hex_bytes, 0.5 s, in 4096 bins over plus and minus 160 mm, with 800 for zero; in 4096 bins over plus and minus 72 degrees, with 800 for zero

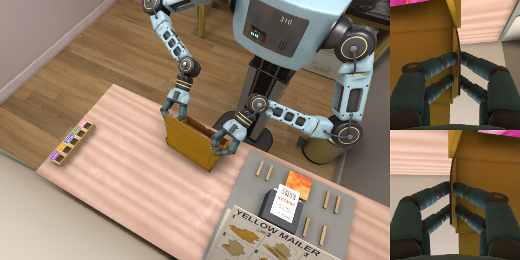R -94 761 446, -34 56 -75, 91 0 -41, 0, tips 19 -10 128, 19 3 126, -19 6 128, -19 -7 128. L 82 762 320, -59 56 -58, 70 0 -71, 0, tips 18 9 129, 19 -4 127, -19 -7 128, -19 6 127. Base. Camera 911, 0 88 48, 100 0 0

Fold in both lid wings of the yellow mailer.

8FE8717A99076668B6FFF8008008008007F57F48008008008008077F49027837A36F566D751FFF8008008008008008008007F381D800800800800800800
